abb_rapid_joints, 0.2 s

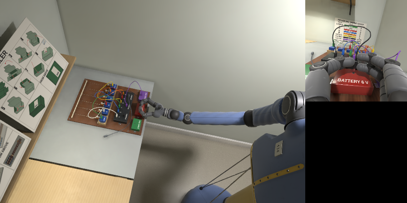R joints -8 26 -6 86 13 12 111, 795 -489 83, 100 -5 3, -5 -99 10, 4, tips 0 -15 158, 15 11 160, -15 12 160. Torso joints 936. Base. Camera 726 438 1557, -1 -56 -83, -98 -16 12
MoveAbsJ [-8.0,25.6,-6.3,85.8,13.2,11.7,111.0], vmax, fine, tool0;
g_MoveTo 4.4;
Set_thumb [0.0,-15.3,158.0];
Set_index [15.2,10.8,159.6];
Set_middle [-15.2,12.4,159.7];
Set_torso [935.6];
Set_base [0.0,0.0,0.0];

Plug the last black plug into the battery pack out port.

MoveAbsJ [-7.6,26.0,-6.7,84.7,12.1,12.3,111.4], vmax, fine, tool0;
g_MoveTo 0.0;
Set_thumb [0.0,-11.5,156.3];
Set_index [15.2,8.0,157.9];
Set_middle [-15.2,8.4,157.9];
Set_base [-0.2,0.0,0.0];
